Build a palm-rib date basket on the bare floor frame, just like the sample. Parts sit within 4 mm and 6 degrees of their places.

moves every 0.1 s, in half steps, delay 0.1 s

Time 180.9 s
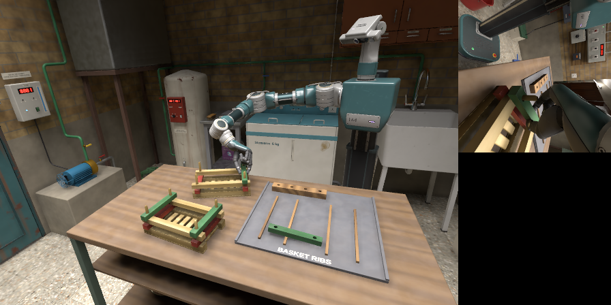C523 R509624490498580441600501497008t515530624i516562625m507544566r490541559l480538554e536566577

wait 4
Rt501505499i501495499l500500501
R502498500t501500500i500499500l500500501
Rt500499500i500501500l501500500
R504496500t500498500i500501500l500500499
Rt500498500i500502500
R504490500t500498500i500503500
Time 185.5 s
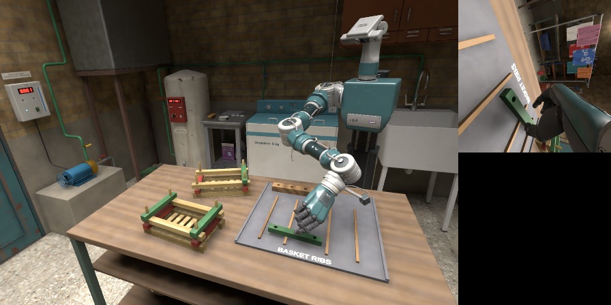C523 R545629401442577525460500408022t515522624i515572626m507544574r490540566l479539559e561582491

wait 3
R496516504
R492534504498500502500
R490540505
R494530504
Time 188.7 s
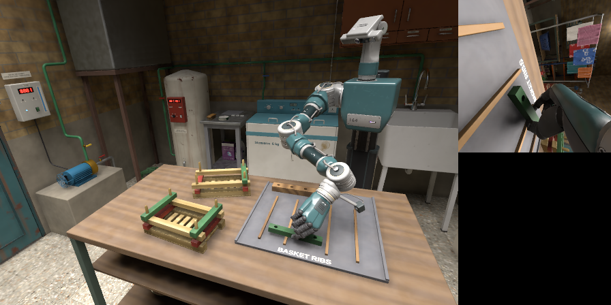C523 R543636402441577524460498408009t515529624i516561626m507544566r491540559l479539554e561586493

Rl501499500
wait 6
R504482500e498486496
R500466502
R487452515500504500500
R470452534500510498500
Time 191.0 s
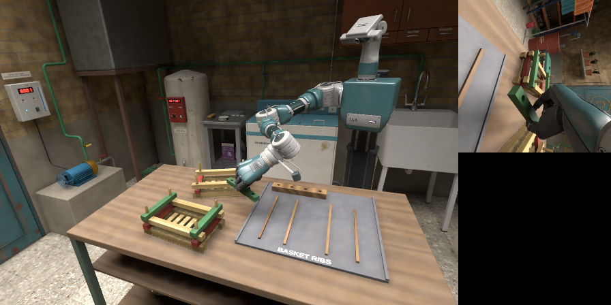C523 R500615447468580551415499448009t515529624i516561626m507544565r491540559l480538554e539576519

R423476582498536500500
R423478582498536500500
R423478582498534500500
R423478582498534500500
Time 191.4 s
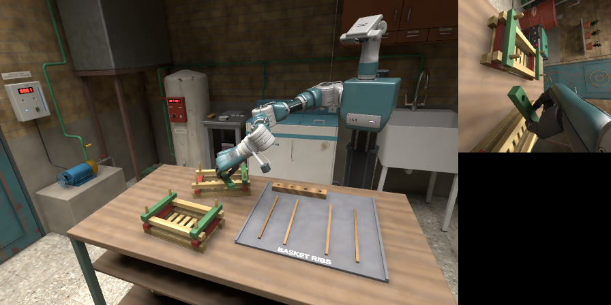C523 R484611463482581556404499471009t515529624i516561626m507544565r491540559l480538554e537573525

R421478582498532502500e493480518
R423480582500530502500e495478512
R428486578500526502500
R436494573498522500500
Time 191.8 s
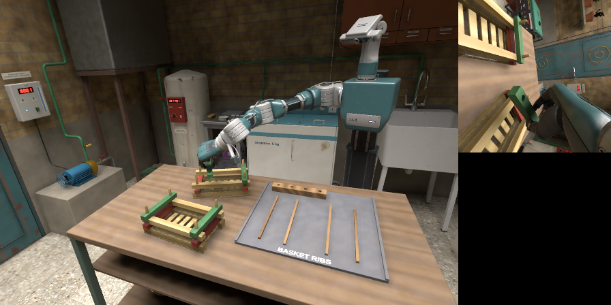C523 R469607480495582558400498493009t515529624i516561626m507544565r491540559l480538554e535569528

R451508555498514500500
R468516538500508502500
R487514517
hold
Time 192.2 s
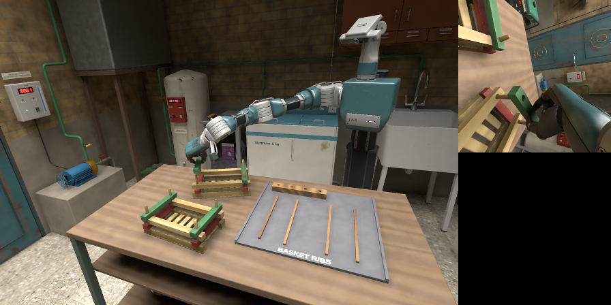C523 R459609490500582557400498503009t515529624i516561626m507544565r491540559l480538554e535569528

R504498500
hold
hold
hold
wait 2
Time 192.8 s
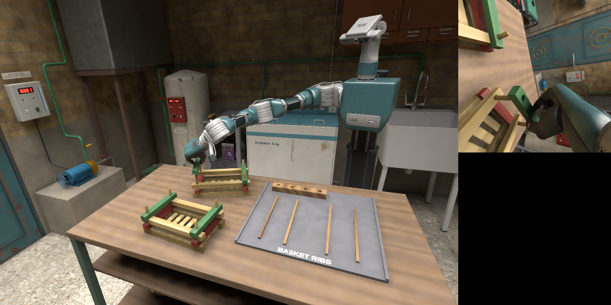C523 R459609490500582557400498502009t515529624i516561626m507544565r491540559l480538554e535569528

hold
R506498500
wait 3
R504502502
R502506504
R502512504
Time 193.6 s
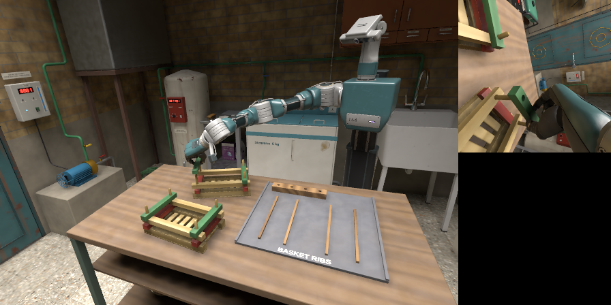C523 R459610490500582557400498502009t515529624i516561626m507544565r491540559l480538554e535570529

R504512502
R504512500
R504510500
hold
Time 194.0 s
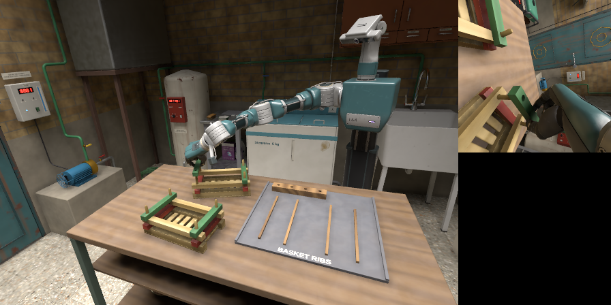C523 R459613490500582557400498502009t515529624i516561626m507544565r491540559l480538554e535571528

hold
hold
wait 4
R504514500
R504532500
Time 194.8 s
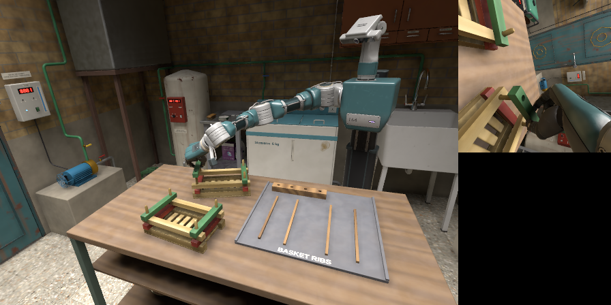C523 R459614490500582557400498502009t515529624i516561626m507544565r491540559l480538554e536572528

R504542500
R502540502
R504530502
R504520502
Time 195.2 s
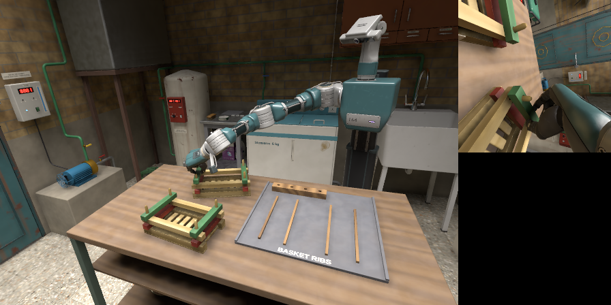C523 R459623491500582557400498502009t515529624i516561626m507544565r491540559l480538554e537575527

R504508500
hold
hold
hold
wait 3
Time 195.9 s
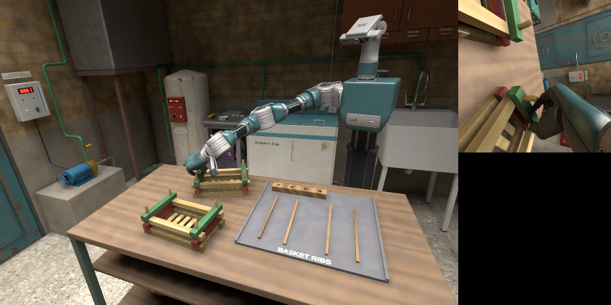C523 R459624490500582557400498502010t515528624i515562626m507544565r491540559l479538554e537576527

Rt501505499i501495499l500500501
R504496500t501500500i500499500l500500501
Rt500499500i500501500l501500500
R504496502t500498500i500501500l500500499
R504496502t500498500i500502500
R504490502t500498500i500503500
R504470502t500493500i500510500m500500502r500500502l500500502
R506446502t500487500i500514499m500501504
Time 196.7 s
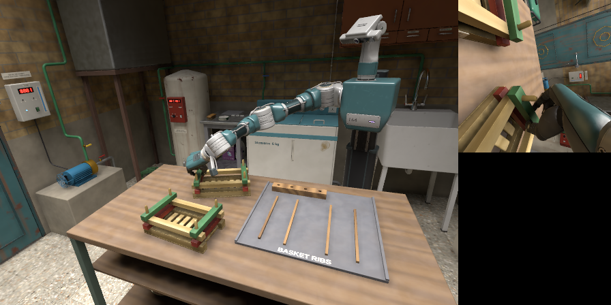C523 R459623490500582557400498502014t515526624i516565626m507544565r491540558l479538553e537575527

R516422505t500488500i500514499r499501504l500501504e489466521
R532410510t500493500m499500505r499500504e486464535
R551410517m499499505r500500504l500501503e485466551
R565416522r500500502e489476557
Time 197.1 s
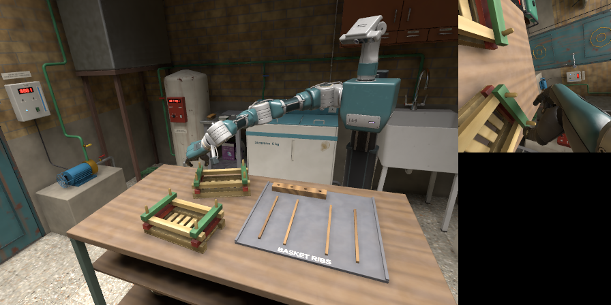C523 R462608492499582557400498502034t515514624i516580625m506545571r490540563l479539558e534568535

R579430526r500500502l500500502
R585438529r500500502
R583448527e495478552
R577454524e493438548
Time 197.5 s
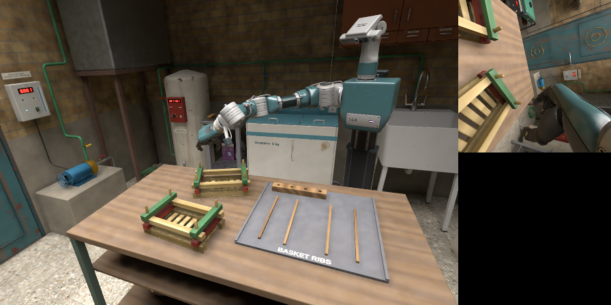C523 R477594497499582557400497502034t515513624i515581625m506544574r490540566l478539560e532565547

R569460522
R565464524e504410542
R549476519e506424530
R527486512
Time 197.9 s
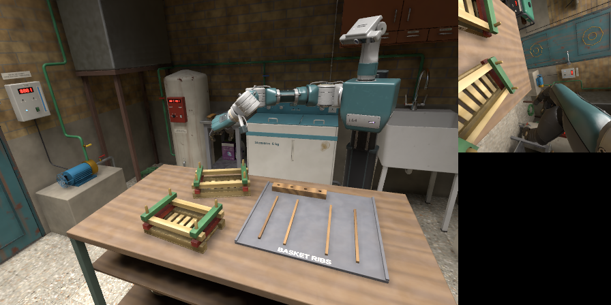C523 R490587502499582557400497502034t515513624i516581625m506544574r490540566l478539560e532549555

hold
hold
hold
hold
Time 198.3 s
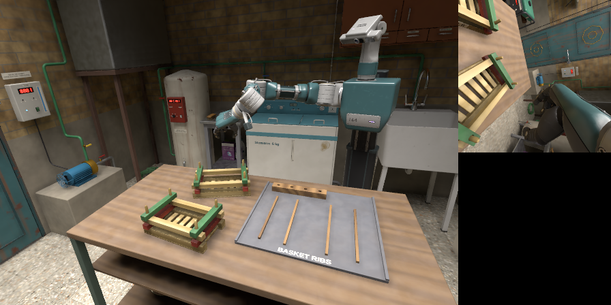C523 R492586502500582557400498502034t515513624i516581625m506544574r490540566l478539560e532548556

hold
hold
hold
hold
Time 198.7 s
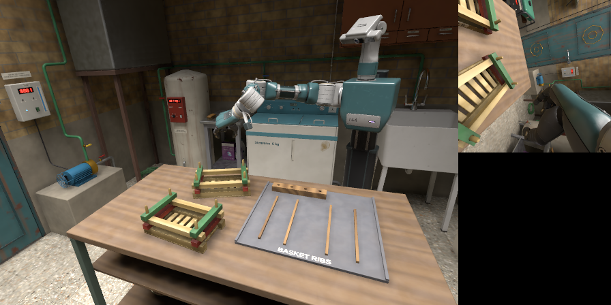C523 R492586502500582557400498502034t515513624i516581625m506544574r490540566l478539560e532548556

hold
hold
hold
hold
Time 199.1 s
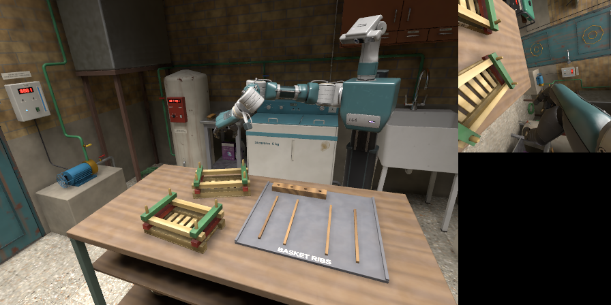C523 R492586502500582557400498502034t515513624i516581625m506544574r490540566l478539560e532548556

done
